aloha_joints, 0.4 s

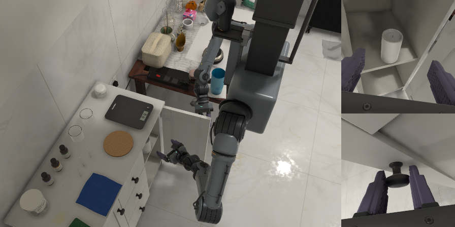R joints 58 45 -123 102 -20 19 -124, 195 -93 192, -39 70 -60, 86 4 -51, 34. L joints -5 49 -69 110 37 -13 -151, 347 140 223, 80 -39 -45, -44 -90 0, 94. Torso joints 304. Base. Camera -2 942 1784, 21 -53 -82, -94 -35 -1
[-0.088, 0.849, -1.198, 1.912, 0.644, -0.230, -2.641, 1.00, 1.014, 0.791, -2.155, 1.784, -0.355, 0.332, -2.157, 0.36, 0.304, 0.000, 0.000, 0.000]

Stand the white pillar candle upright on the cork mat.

[-0.008, 0.696, -1.166, 1.747, 0.548, -0.373, -2.583, 1.00, 1.017, 0.793, -2.156, 1.789, -0.356, 0.322, -2.158, 0.01, 0.304, 0.000, 0.000, 0.000]
